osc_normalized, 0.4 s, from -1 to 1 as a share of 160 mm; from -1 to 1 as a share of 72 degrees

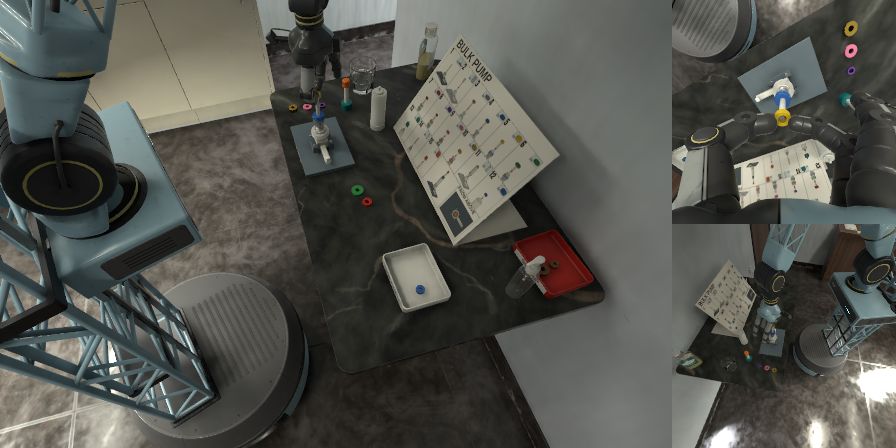R 572 153 931, -1 -1 -100, 72 69 -1, 13, tips 0 -21 158, 30 95 176, 0 15 160, -30 95 176. Camera 202 -561 1551, 27 48 -83, 84 -54 -4

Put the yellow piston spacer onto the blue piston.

[0.001, -0.001, -0.015, 0.000, 0.000, 0.000, 1.00, 0.000, 0.000, 0.000, 0.000, 0.000, 0.000, 0.000, 0.000, 0.000, 0.000, 0.000, 0.000]
